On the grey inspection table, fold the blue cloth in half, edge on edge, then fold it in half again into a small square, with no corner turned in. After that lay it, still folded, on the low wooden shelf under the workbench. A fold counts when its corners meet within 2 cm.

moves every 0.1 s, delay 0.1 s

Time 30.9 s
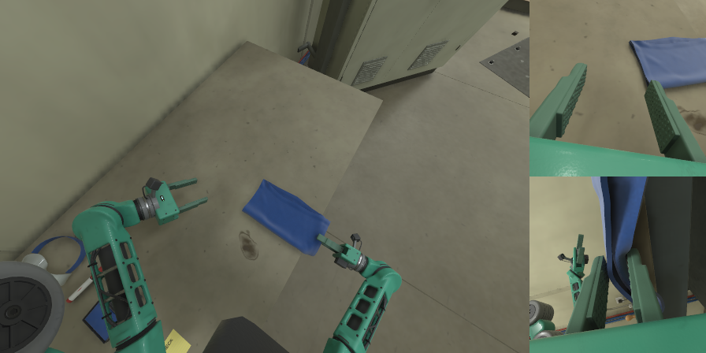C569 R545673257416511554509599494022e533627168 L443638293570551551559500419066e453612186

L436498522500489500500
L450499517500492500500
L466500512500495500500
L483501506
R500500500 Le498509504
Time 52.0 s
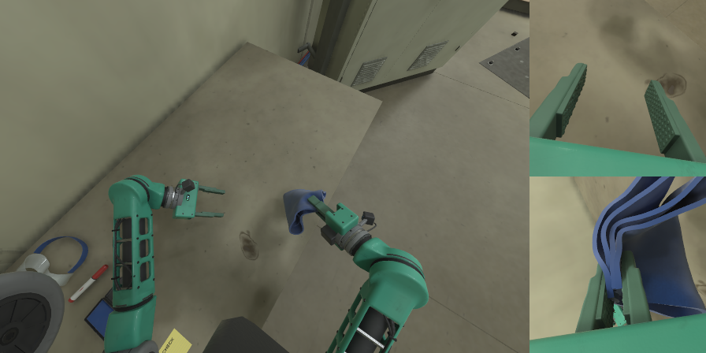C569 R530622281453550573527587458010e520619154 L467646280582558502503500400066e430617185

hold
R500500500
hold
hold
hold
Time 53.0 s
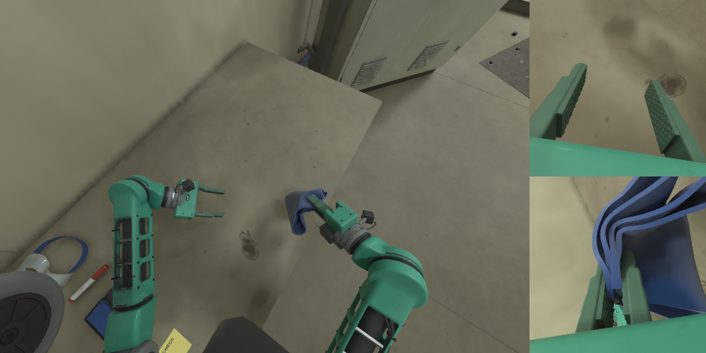C569 R530622281453550573527587458010e520619154 L467646280582558502503500400066e430617185

hold
hold
hold
hold
hold
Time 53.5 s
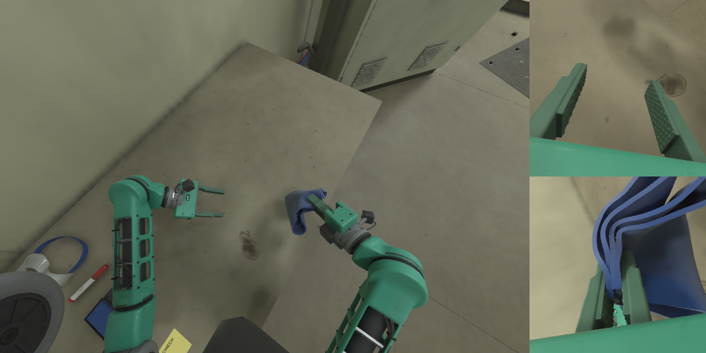C569 R530622281453550573527587458010e520619154 L467646280582558502503500400066e430617185

hold
hold
hold
hold
hold
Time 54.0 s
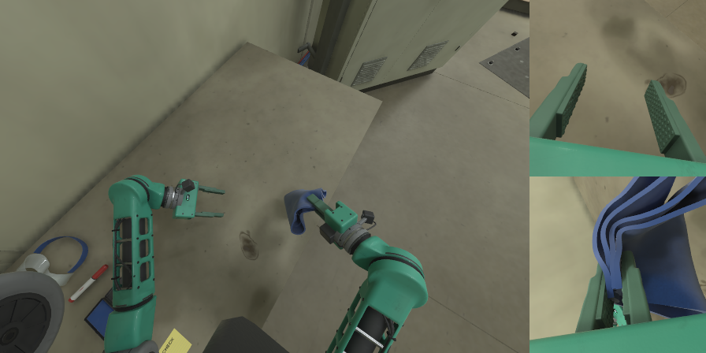C569 R530622281453550573527587458010e520619154 L467646280582558502503500400066e430617185

hold
hold
hold
hold
hold
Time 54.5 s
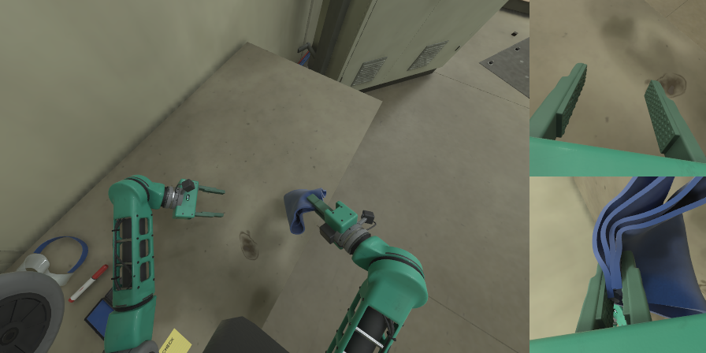C569 R530622281453550573527587458010e520619154 L467646280582558502503500400066e430617185

hold
hold
hold
B500499498
B500495492
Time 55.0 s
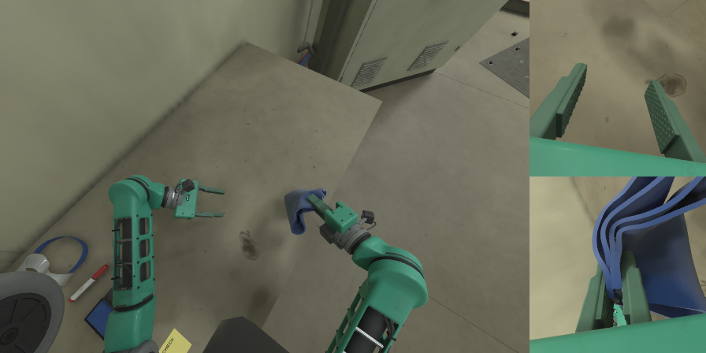C569 R530622281453550573527587458010e520619154 L467646280582558502503500400066e430617185

B499487481
L502500499 B498479468
B497472457
B496465448
B495459439
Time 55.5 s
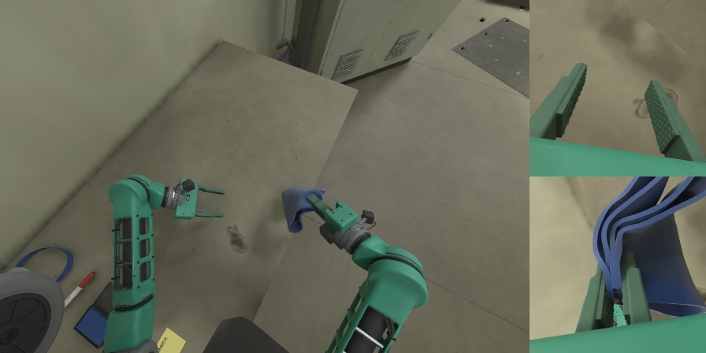C569 R530622281453550573527587458010e519619156 L467646280582558502503500400066e429617185

B494455432
B494452427
B494450424
R499501500499501500500 B493448421
B493449422
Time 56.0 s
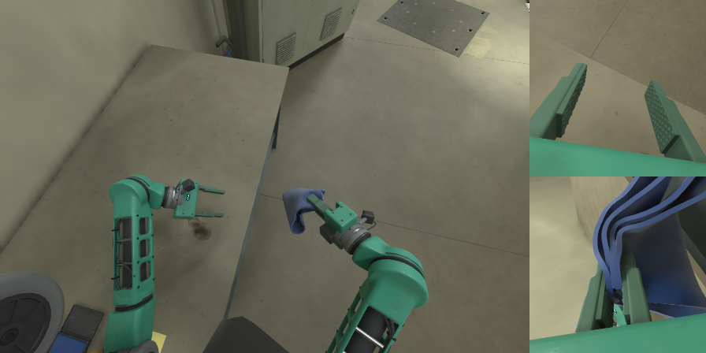C569 R530622281453550573527587458010e518619157 L467646280582558502502500400066e428617186

B493451425
B493452427
B494455431
B495460439
B496465447
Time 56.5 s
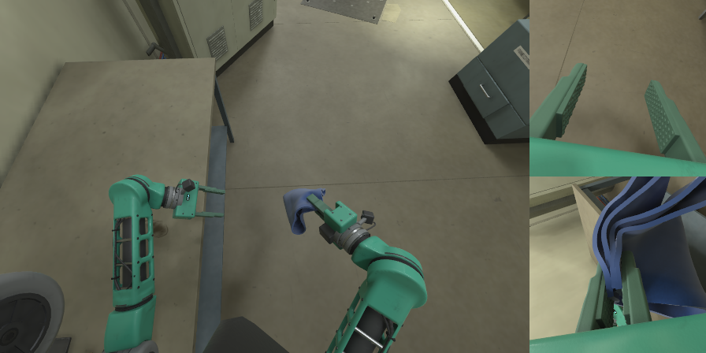C569 R530622281454550573527586458010e519619154 L467646280582558502503500400066e430617185

B497472457
B498478467
B499486478
B500494490
B501499496
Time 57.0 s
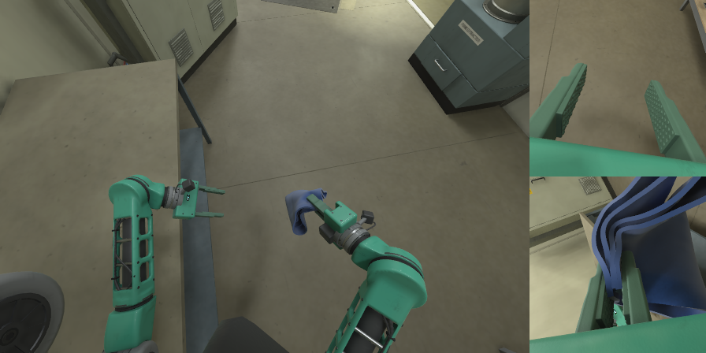C569 R530622281454550573527586458010e519619154 L467646280582558502503500400066e430617185

B502499494
B504498487
B506497480
B508497475
B510496469
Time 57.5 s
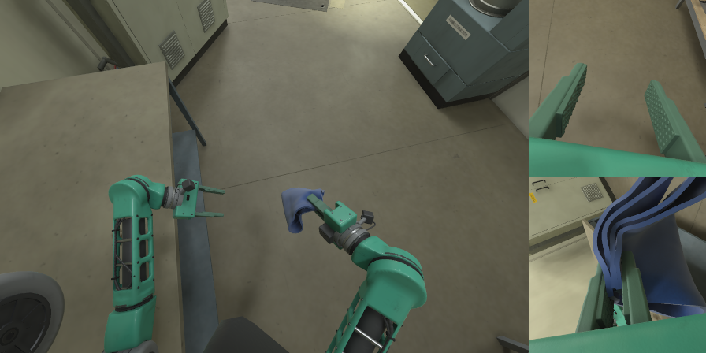C569 R530622281454550573527586458010e520619154 L467646280582558502503500400066e430617185

B512495464
B514495458
B515494453
B517493447
B518493443
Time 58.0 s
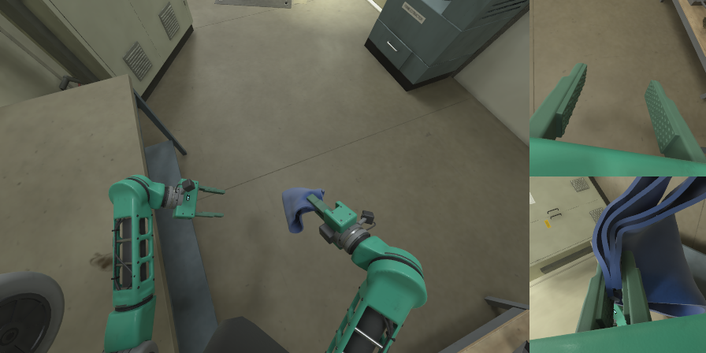C569 R530622281454550573527586458010e520619154 L467646280582558502503500400066e429617184

B520492438
B521491435
B522491431
B523490427
B523490424
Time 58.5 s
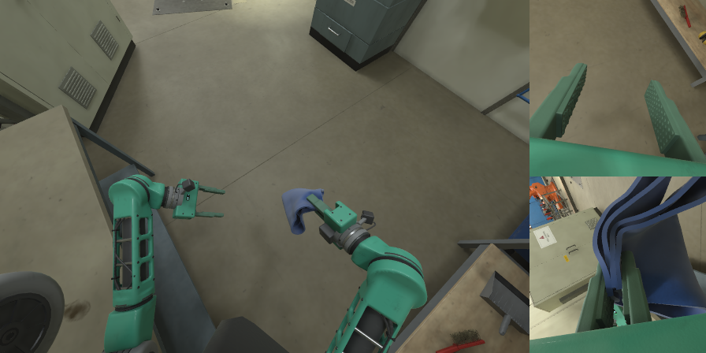C569 R530622281454550573527586458010e520619154 L467646280582558502503500400066e429617183

B524489422
B525489420
B526489418
B527489416
B527488416
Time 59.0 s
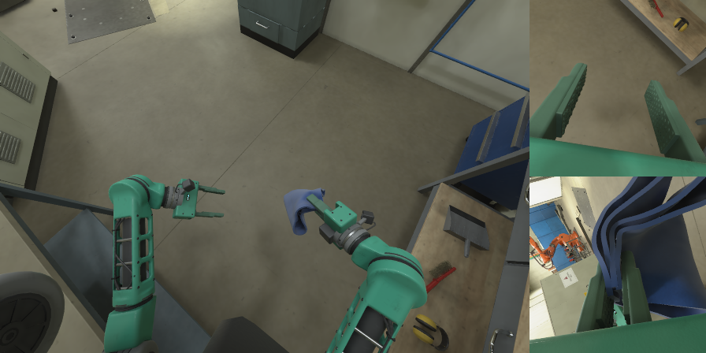C569 R530622281454550573527586458010e520619154 L467646280582558502503500400066e430617185

B527488415
B527488414
B526488415
B526488415
B526489417
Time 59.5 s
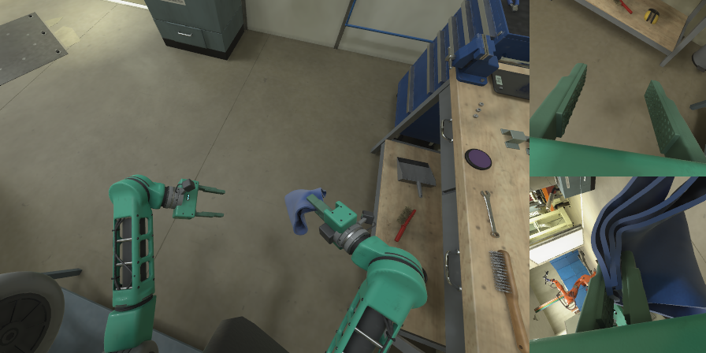C569 R530622281453550573527586458010e520619154 L467646280582558502502500400066e429617183

B526489418
B525489420
B525489422
B524490425
B523491428
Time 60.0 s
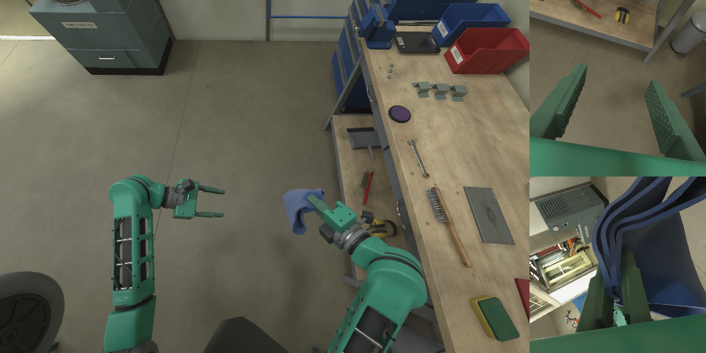C569 R530622281454550573527586458010e520619154 L467646280582558502503500400066e430617185

B521491431
B520491436
R500500499 B519492439
B518493445
B517494448
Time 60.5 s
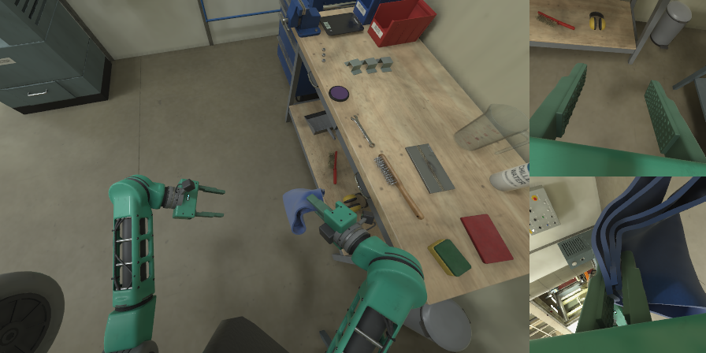C569 R530622281454550573527586458010e519619154 L467646280582558502503500400066e429617184

B515494454
B513495459
B511496465
B509496470
B508497476
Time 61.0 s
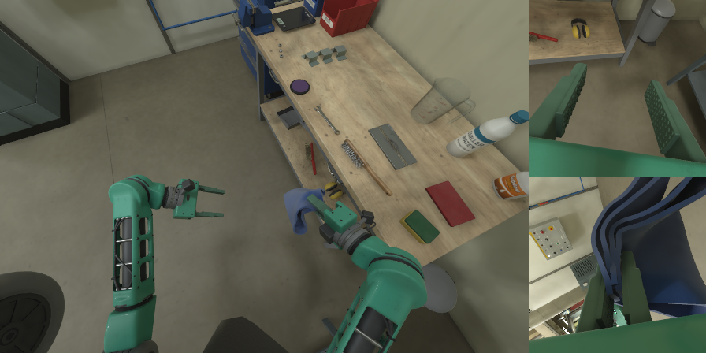C569 R530622281454550573527586458010e520619154 L467646280582558502503500400066e429617184

B506498482
B504499488
B502499494
hold
hold
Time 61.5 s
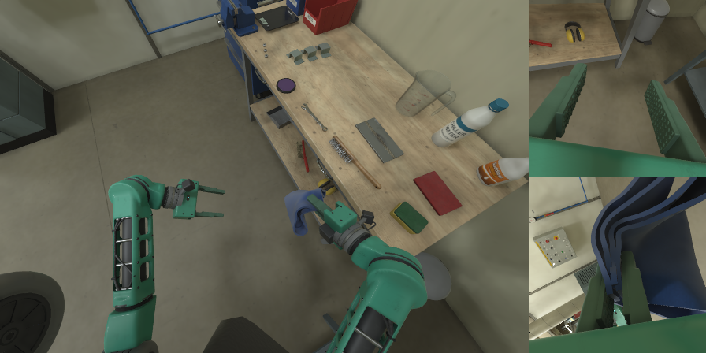C569 R530622281454550573527586457010e520619154 L467646280582558502503500400066e430617185

hold
hold
hold
hold
hold
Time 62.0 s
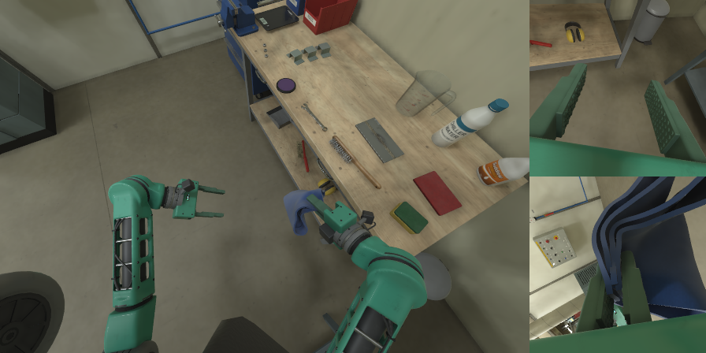C569 R530622281454550573527586457010e520619154 L467646280582558502503500400066e430617185

hold
hold
hold
hold
hold
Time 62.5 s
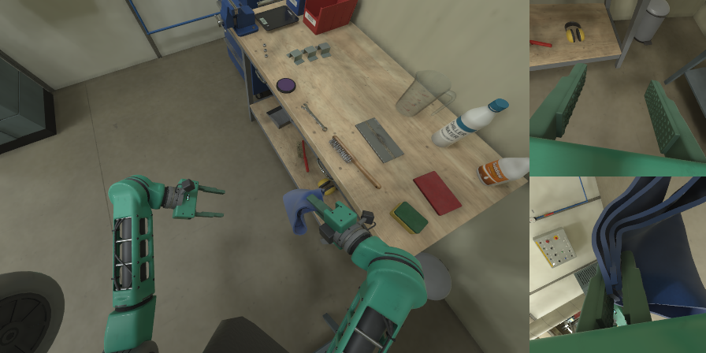C569 R530622281454550573527586457010e520619154 L467646280582558502503500400066e430617185

hold
hold
hold
hold
hold
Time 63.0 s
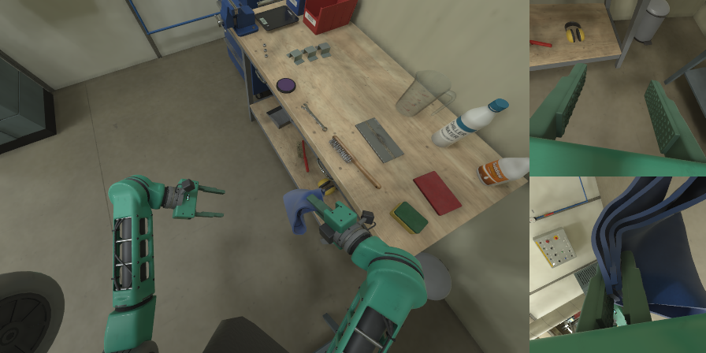C569 R530622281454550573527586457010e520619154 L467646280582558502503500400066e430617185

hold
hold
hold
hold
hold
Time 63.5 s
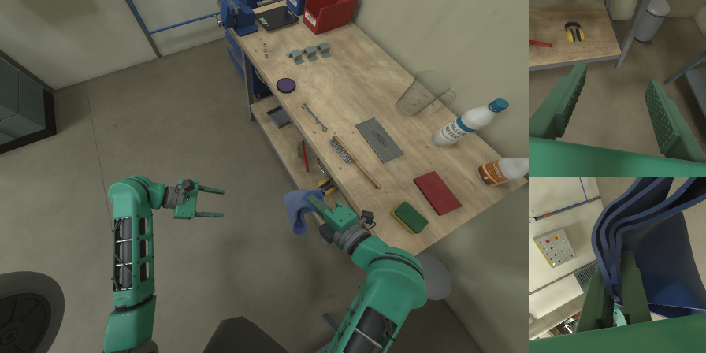C569 R530622281454550573527586457010e520619154 L467646280582558502503500400066e430617185

hold
hold
hold
hold
hold
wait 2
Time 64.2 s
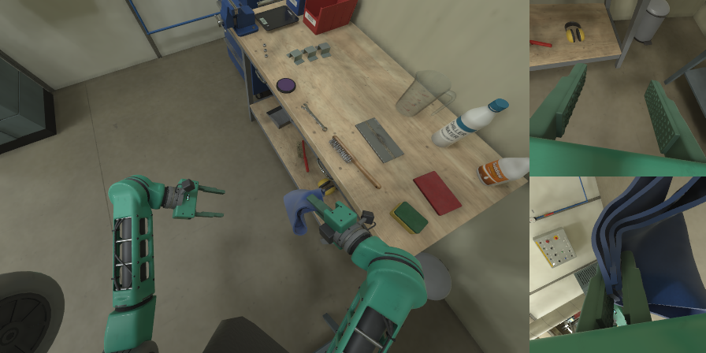C569 R530622281454550573527586457010e520619154 L467646280582558502503500400066e430617185

hold
R500501500 L500501500
R500503500e500503500 L500503500e500503500
R500507500e500507500 L500507500e500507500
R500511500e500512500 L500511500e500512500
R500515500e500516500 L500515500e500516500
R500519500e500520500 L500519500e500520500
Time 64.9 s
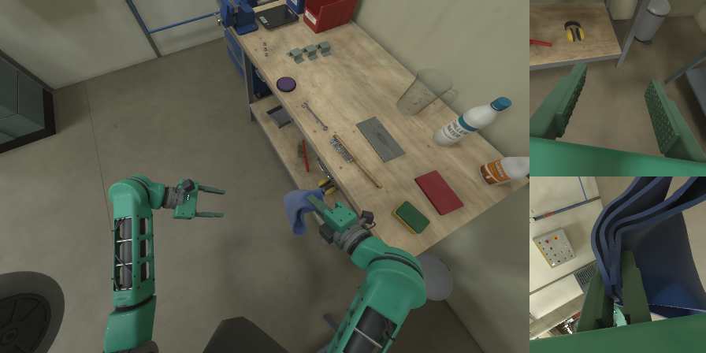C569 R530622281454550573527586457010e520620154 L467646280582558502503500400066e430618185

R500523500e500522500 L500523500e500522500
R500526500e500523499 L500526500e500523500
R500528500e499523499 L500528500e500523500
R500527500e499523499 L500527500e500523500
R500525500e500523500 L500524500e500523500
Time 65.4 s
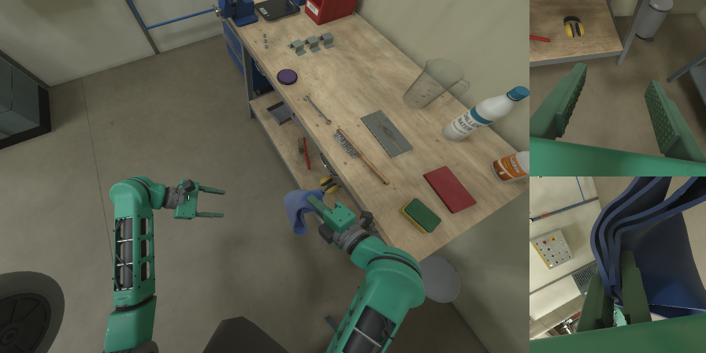C569 R530623281454550573527586457010e519620153 L467648280582558502503500400066e430618185

R500522500e500523500 L500522500e500523500
R500522500e500523500 L500522500e500523500
R500522500e500523500 L500523500e500523500
R500523500e500523500 L500523500e500523500
R500523500e500523500 L500523500e500523500
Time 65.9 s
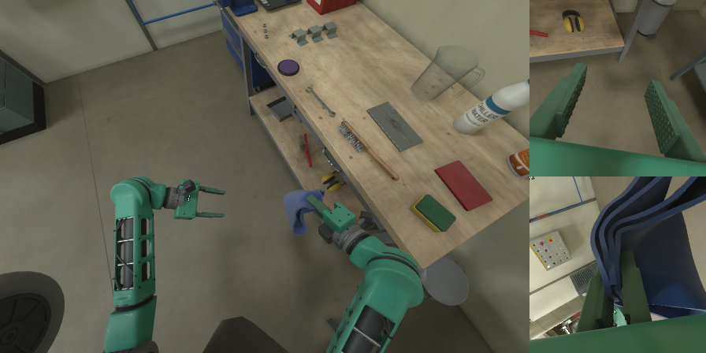C569 R530624281454550573527586457010e519620153 L467648280582558502503500400066e430618185

R500524500e500523500 L500523500e500523500
R500522500e500523500 L500522500e500523500
R500523500e500523500 L500524500e500523500
R500522500e500523500 L500523500e500523500
R500523500e500523500 L500522500e500523500
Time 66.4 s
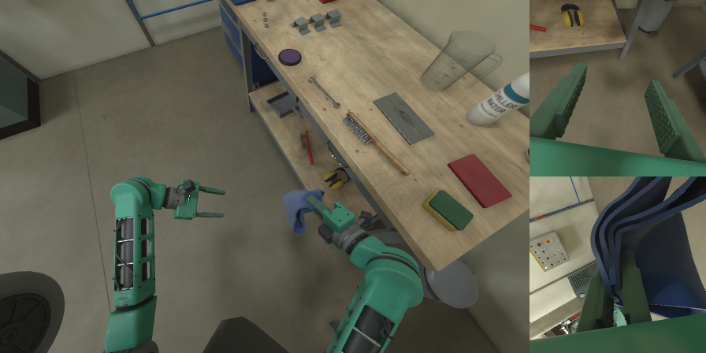C569 R530624281454550573527586457010e519619153 L467648280582558502503500400066e430617185

R500524500e500523500 L500523500e500523500
R500523500e500523500 L500523500e500523500
R500521500e500522500 L500522500e500523500
R500522500e500523500 L500523500e500523500
R500523500e500523500 L500523500e500523500
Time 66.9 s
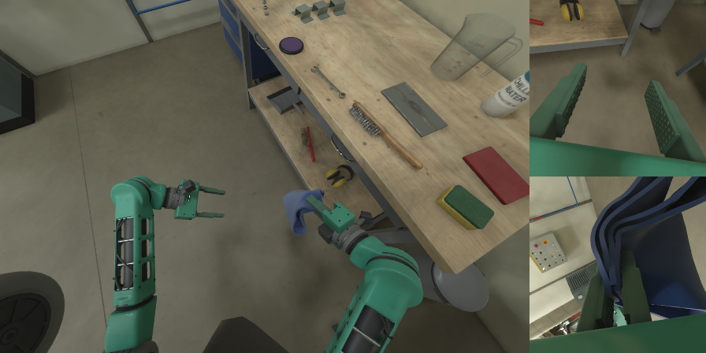C569 R530624281454550573527586458010e519619153 L467648280582558502503500400066e430617185

R500524500e500523500 L500523500e500523500
R500523500e500523500 L500523500e500523500
R501524500e500523500 L500524500e500523500
R500522500e500523500 L500523500e500523500
R500521500e500523500 L500522500e500523500
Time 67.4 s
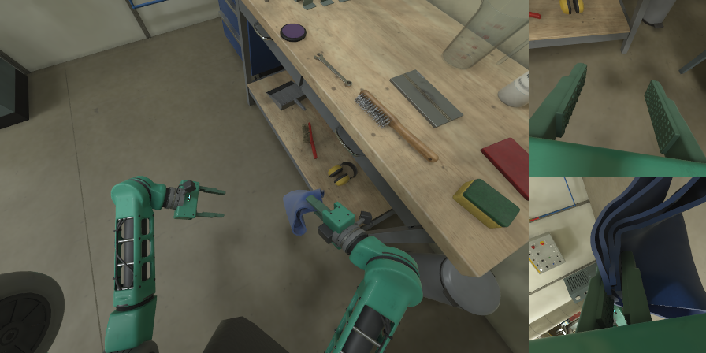C569 R530624281454550573527586457010e519620153 L467648280582558502503500400066e430618185

R500522500e500523500 L500522500e500523500
R500523500e500523500 L500522500e500523500
R500522500e500522500 L500522500e500523500
R500523500e500522500 L500523500e500522500
R500522500e500522500 L500522500e500522500
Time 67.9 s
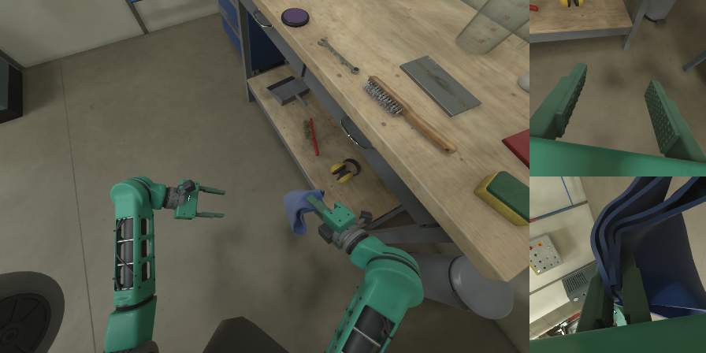C569 R530623281454550573527586458010e519619153 L467648280582558502503500400066e430617185

R500521500e500522500 L500521500e500522500
R500519500e500522501 L500519500e500522500
R500516500e501521501 L500516500e500521500
R500512500e501516501 L500512500e500516500
R500507500e500509501 L500508500e500510500
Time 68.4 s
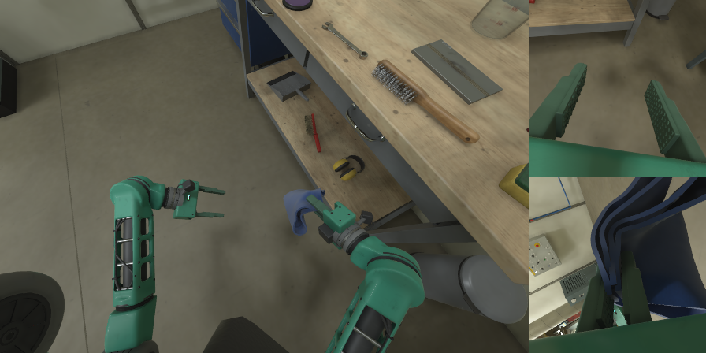C569 R530622281454550573527586457010e520620154 L467646280582558502503500400066e430618185

hold
hold
hold
hold
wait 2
R504507494500503500500 L499503498
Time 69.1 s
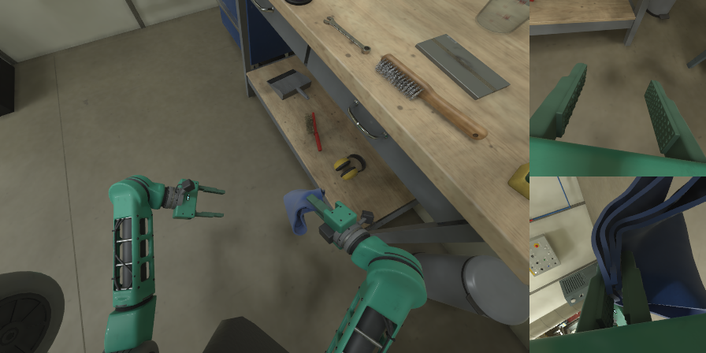C569 R530622281454550573527586457010e520619154 L467646280582558502503500400066e430617185

R509514486499507500500 L497507496
R514524477499511501500 L495512492500500499500
R518529470499514500500 L493515488
R521534467499516500500 L493517487500500499500
R522534466499517500500 L492517488500500499500
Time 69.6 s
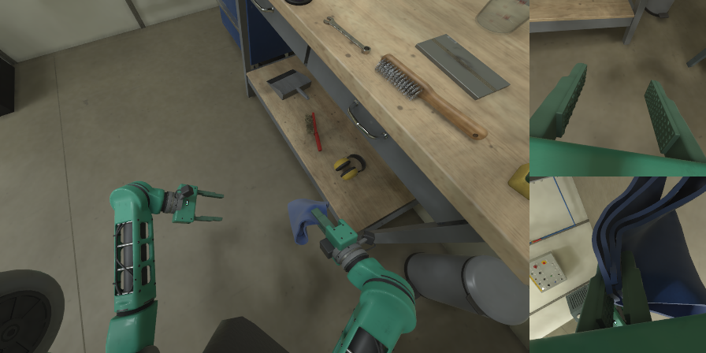C569 R536631271465551579520586453010e513619143 L465651276582557502503500400066e432616183

R522535466499517500500 L492518489500500499500
R523536465499517500500 L492518489500500499500
R523536465499517500500 L492518489500500499500
R523536465500517500500 L492518488500500499500
R523535465500517500500 L492518488500500499500
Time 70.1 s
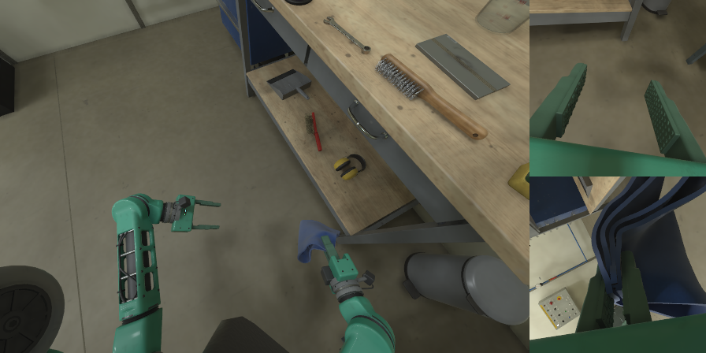C569 R548650253491552585505585448010e495611125 L460661270584555502503500400066e440614181

R523536465499517500500e481490493 L493518489500500499500e514503500
R522535466499517500500 L493517489500500499500
R520532468499516500500 L493516490
R517525474499513500500 L494512492500500499500
R512519482499509500500 L496510494
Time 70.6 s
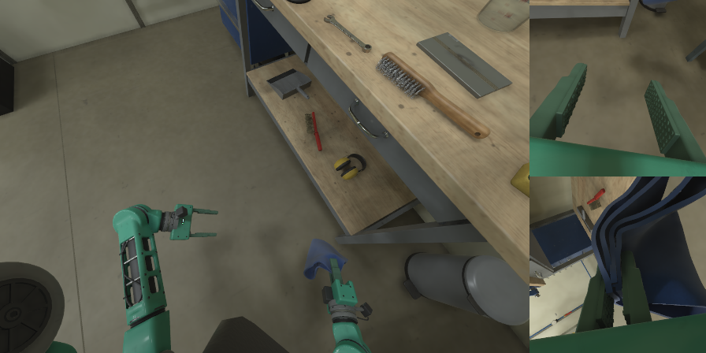C569 R559666237513553584492585448010e482606124 L457668265585553503503500400066e446614181

R507510491500505500500 L498505497
hold
hold
R500500500
hold
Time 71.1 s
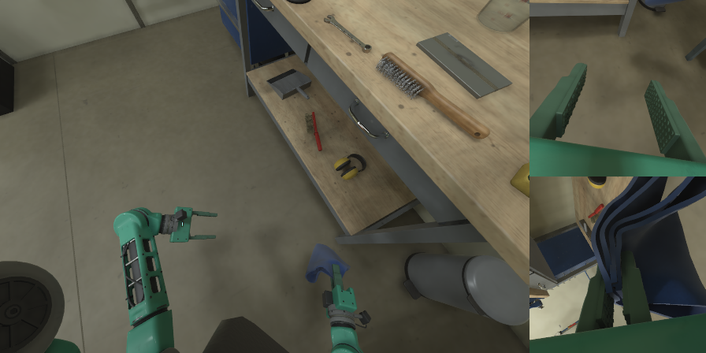C569 R560668234517553583490585448010e480606124 L456669264585553502503500400066e447614182

hold
hold
hold
hold
hold
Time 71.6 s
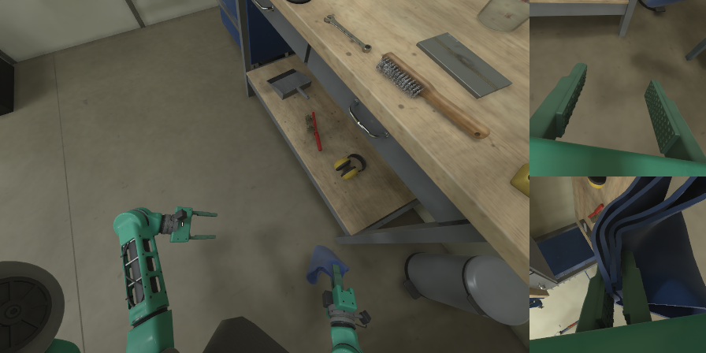C569 R560668234517553583490585448010e480606125 L456669264585553502503500400066e447614182

hold
hold
B502502499
B507505496
B513510491
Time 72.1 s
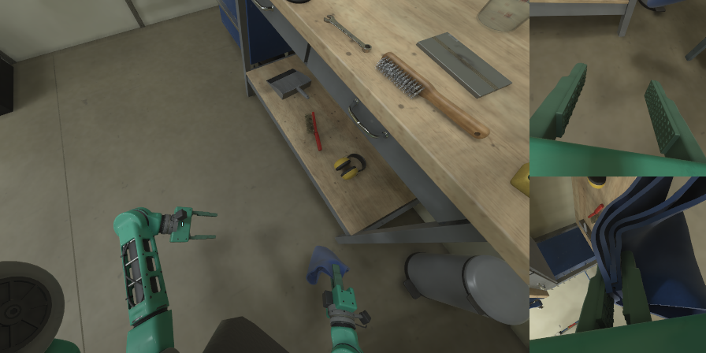C569 R560668234517553583490585448010e480605125 L456669264585553502503500400066e447613182

B519516486
B525521483
B531524479
B537528475
B541532472
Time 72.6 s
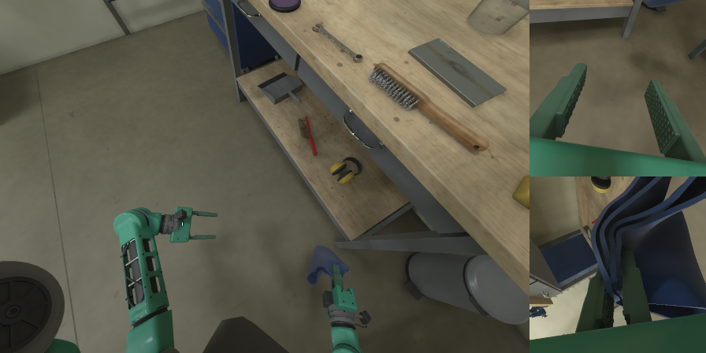C569 R560668234517553583490585448010e481606123 L456669264585553502503500400066e448613179

B545535470
B549538467
B552540465
B555542463
B556542463
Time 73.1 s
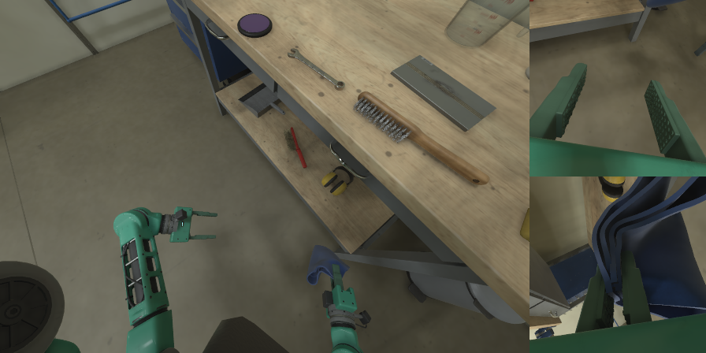C569 R560668234517553583490585448010e480606125 L456669264585553502503500400066e447614182

B557543462
B556543462
B555542463
B554542463
B552540465
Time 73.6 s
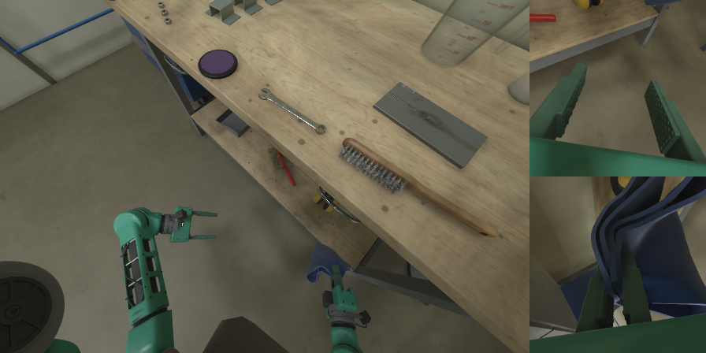C569 R560668234517553583490585448010e481606121 L456669264585553502503500400066e448614178

B550538466
B546535469
B541532472
B536528475
B532525478
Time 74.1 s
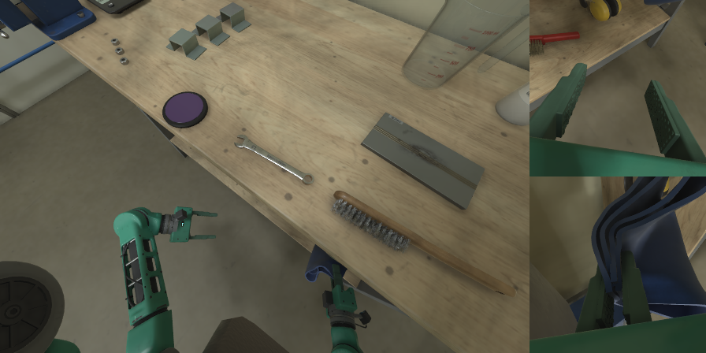C569 R560668235517553583490585448010e481606122 L456669264585553502503500400066e447614178

B527521482
B521516486
B514511490
B508507495
hold
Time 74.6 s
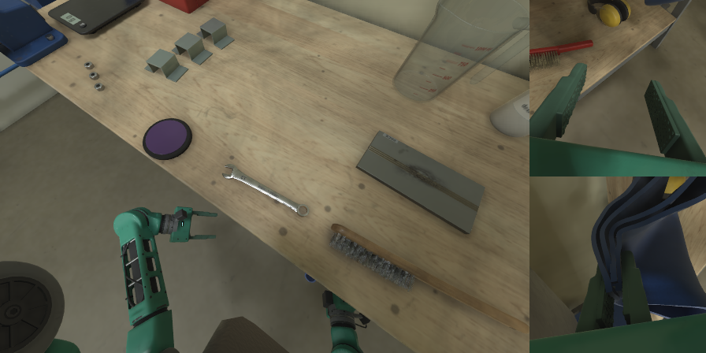C569 R560668235517553583490585448010e480606123 L456669264585553502503500400066e447614180

hold
hold
hold
hold
hold
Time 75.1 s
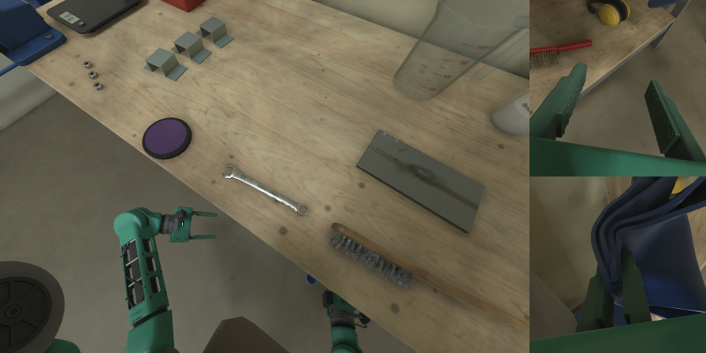C569 R560668234517553583490585448010e480606125 L456669264585553502503500400066e447614182

hold
hold
hold
hold
hold
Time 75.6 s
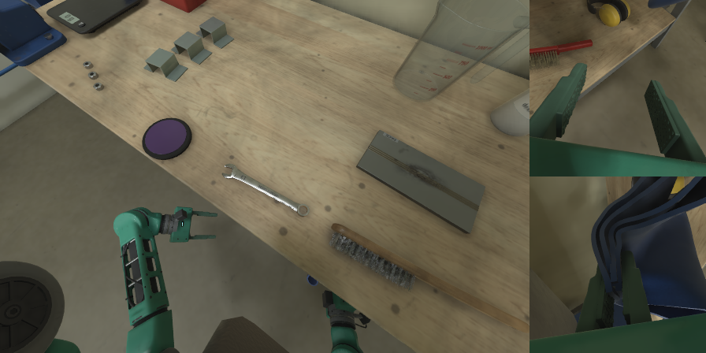C569 R560668234517553583490585448010e480606125 L456669264585553502503500400066e447614182

hold
hold
hold
hold
hold
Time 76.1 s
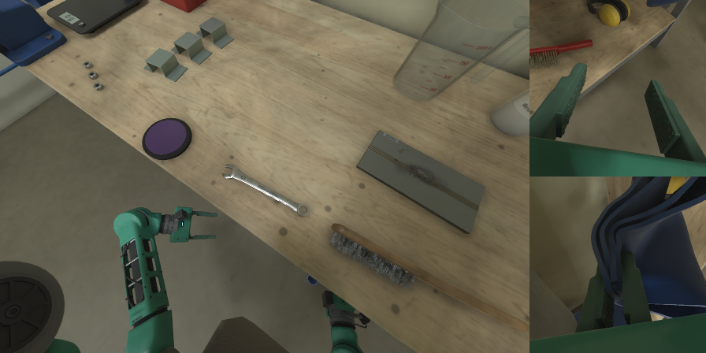C569 R560668234517553583490585448010e480606125 L456669264585553502503500400066e447614182

hold
hold
hold
hold
hold
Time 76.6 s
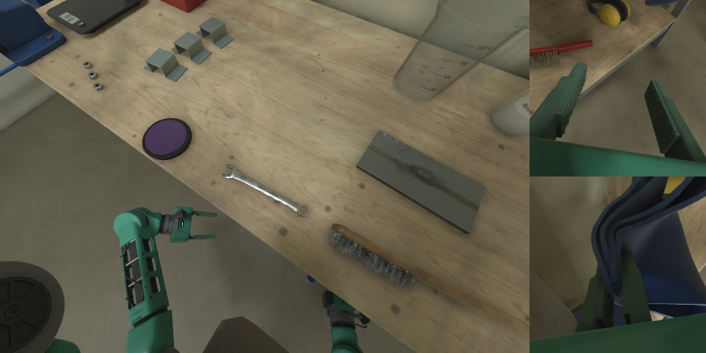C569 R560668234517553583490585448010e480606125 L456669264585553502503500400066e447614182

hold
hold
hold
hold
hold
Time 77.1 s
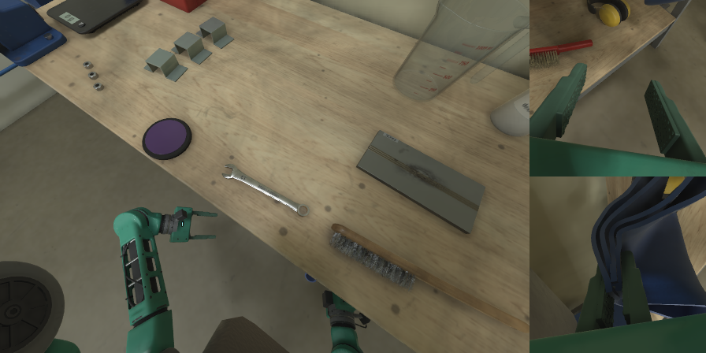C569 R560668234517553583490585448010e480606125 L456669264585553502503500400066e447614182

hold
hold
hold
hold
hold
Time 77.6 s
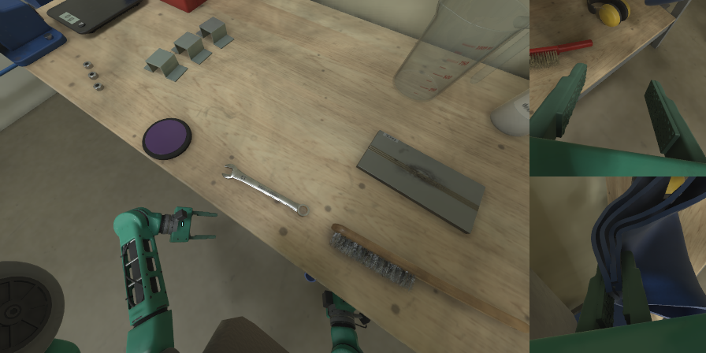C569 R560668234517553583490585448010e480606125 L456669264585553502503500400066e447614182

hold
hold
hold
hold
hold
